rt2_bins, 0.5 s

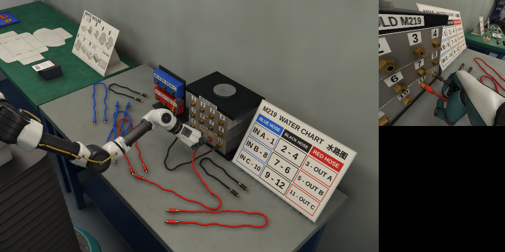R 619 -512 936, 50 5 -87, 10 -100 0, 10, tips 18 29 107, 18 65 108, 6 44 74, -10 40 67, -21 39 60. Base. Camera -370 -1195 2010, 62 46 -64, 60 -80 1

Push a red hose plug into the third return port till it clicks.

0 94 138 128 128 130 197 228 128 128 128 128 128 128 128 128 128 128 128 128 128 128 128 128 128 128
